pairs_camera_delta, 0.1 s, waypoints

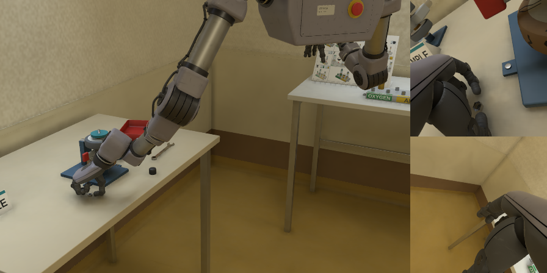R 450 -325 1925, 0 93 37, -34 -35 87, 96, tips 15 -12 123, 26 105 124, 5 106 125, -16 106 122, -40 102 103. L -372 194 1513, 1 93 38, 100 1 -3, 15, tips 16 -25 108, 23 -67 109, 5 -43 69, -11 -40 62, -27 -39 55. Base. Camera 737, 0 -93 -37

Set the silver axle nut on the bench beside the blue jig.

L: position x=+0 y=-8 z=-3 grip=-1 thumb thumb_x=+0 thumb_y=-3 thumb_z=+1 index index_x=+1 index_y=-2 index_z=+0 middle middle_x=+0 middle_y=+0 middle_z=+5 ring ring_x=+0 ring_y=+0 ring_z=+4 little little_x=+0 little_y=+1 little_z=+4 | base forward=+0 left=+0 turn_left=+0.0
